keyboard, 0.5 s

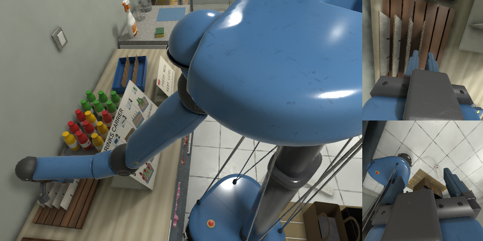R 378 832 1044, 0 100 0, 73 0 68, 94. L -526 849 434, 4 95 31, 99 0 -13, 21. Base. Camera 1761, -5 76 65, 100 7 0

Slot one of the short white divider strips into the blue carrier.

L> a5 f14
